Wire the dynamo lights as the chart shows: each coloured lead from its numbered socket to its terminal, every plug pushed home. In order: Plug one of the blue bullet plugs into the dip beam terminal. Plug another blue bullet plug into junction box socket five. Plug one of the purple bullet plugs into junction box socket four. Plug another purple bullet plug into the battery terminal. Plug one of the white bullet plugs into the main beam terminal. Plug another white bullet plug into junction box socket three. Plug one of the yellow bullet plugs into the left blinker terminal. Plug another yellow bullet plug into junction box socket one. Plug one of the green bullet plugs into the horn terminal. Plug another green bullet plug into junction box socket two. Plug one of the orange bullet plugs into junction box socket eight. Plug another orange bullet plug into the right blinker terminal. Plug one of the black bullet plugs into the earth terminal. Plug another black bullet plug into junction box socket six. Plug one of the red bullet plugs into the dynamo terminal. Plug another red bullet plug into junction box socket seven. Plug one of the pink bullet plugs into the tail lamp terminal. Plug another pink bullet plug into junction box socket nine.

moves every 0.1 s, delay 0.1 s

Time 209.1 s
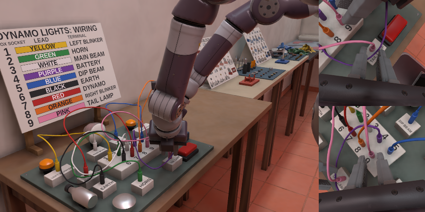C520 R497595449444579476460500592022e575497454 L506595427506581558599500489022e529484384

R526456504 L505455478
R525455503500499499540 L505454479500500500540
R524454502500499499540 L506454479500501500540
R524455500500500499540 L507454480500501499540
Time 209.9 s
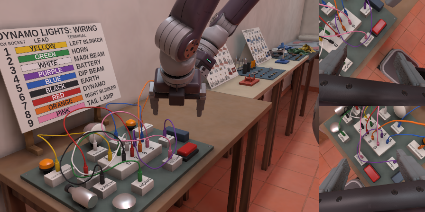C520 R515558450444579477461499592094e597463452 L511558410505581559599501490094e550455369

R508486500 L503486495
L501496499
hold
L501499500
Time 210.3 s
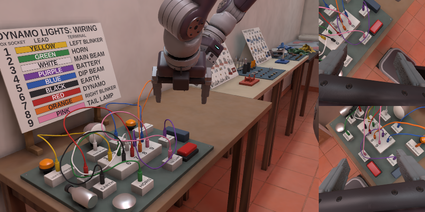C520 R517554450444580476460500592094e599460451 L511553408506581558599500489094e552454368

hold
hold
hold
R501499500
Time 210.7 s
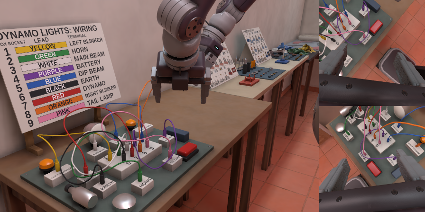C520 R518554450445580476460500592094e599460451 L512553408506581558599500489094e552454368

hold
hold
hold
hold
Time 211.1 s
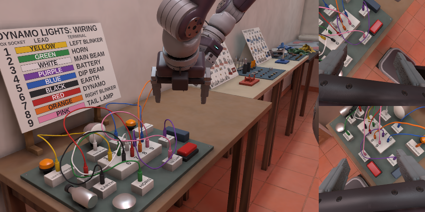C520 R517554450445580476460500592094e599460451 L511553408506581558599500489094e552454368

hold
hold
hold
hold
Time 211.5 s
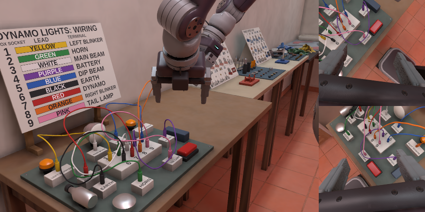C520 R518554450445580476460500592094e599460451 L511553408506581558599500489094e552454368

hold
hold
hold
hold
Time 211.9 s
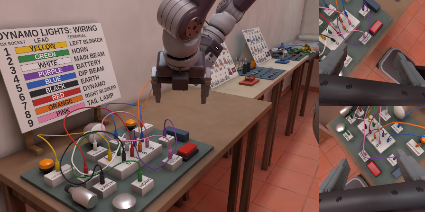C520 R518554450445580476460500592094e599460451 L511553408506581558599500489094e552454368

done
